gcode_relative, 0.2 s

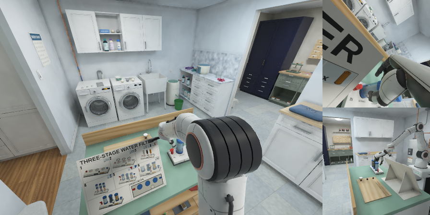R 664 -80 1010, 7 -36 -93, 98 -12 12, 37, tips 22 26 177, 22 107 178, 9 62 105, -14 57 94, -31 55 85. Base. Camera 30 138 1644, 86 -18 -48, -20 -98 0

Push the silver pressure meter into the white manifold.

G91 G1 X7.4 Y0.8 Z10.1 A3.5 B-1.9 C-6.6 S37.1
